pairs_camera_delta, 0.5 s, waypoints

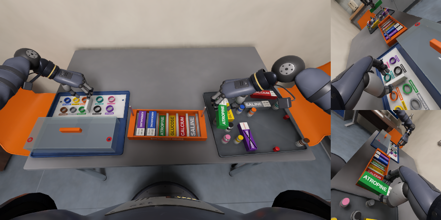R 215 -10 578, -8 54 84, -99 -14 -1, 29, tips 15 24 124, 24 68 126, 7 68 125, -10 42 56, -22 41 51. L -374 -65 696, 0 53 85, -100 3 -2, 34, tips 15 -23 124, 24 -71 125, 7 -71 125, -10 -40 66, -21 -39 59. Base. Head -1 58. Camera 1377, 0 -53 -85

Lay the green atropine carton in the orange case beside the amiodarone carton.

R: position x=-121 y=+1 z=+16 rotation rx=-0.2 ry=-4.4 rz=-1.1 grip=-15 thumb thumb_x=+1 thumb_y=+13 thumb_z=-3 index index_x=+0 index_y=-6 index_z=-2 middle middle_x=-1 middle_y=-7 middle_z=-2 ring ring_x=+0 ring_y=+2 ring_z=-1 little little_x=+1 little_y=-1 little_z=+1 | L: position x=+0 y=+0 z=+0 grip=-1 thumb thumb_x=+0 thumb_y=+0 thumb_z=+0 index index_x=+0 index_y=+0 index_z=+0 middle middle_x=+0 middle_y=+0 middle_z=+0 ring ring_x=+1 ring_y=+0 ring_z=+0 little little_x=+0 little_y=+0 little_z=+0 | base forward=+0 left=+0 turn_left=+0.0 | head pan=-0.1 tilt=+0.0
